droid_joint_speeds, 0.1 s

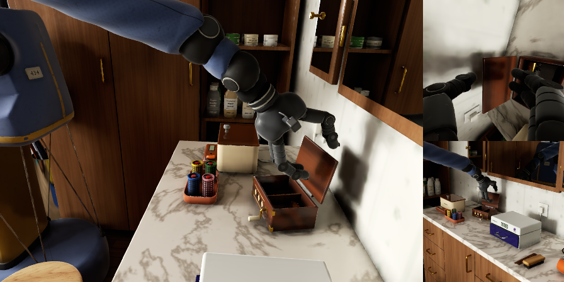R joints -55 138 30 77 -18 13 -55, 1086 -482 996, 69 16 -71, -69 -15 -71, 70, tips 0 -47 177, 15 46 178, -15 45 178. Torso joints 555. Camera 891 -1084 1263, -6 93 -37, 100 8 2

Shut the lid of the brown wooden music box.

[-0.15, 0.08, -0.01, -0.14, 0.11, 0.01, 0.04, 0.54, 0.000, 0.000, 0.000, 0.000, 0.000, 0.000, 0.000, 0.000, 0.000, -0.001]
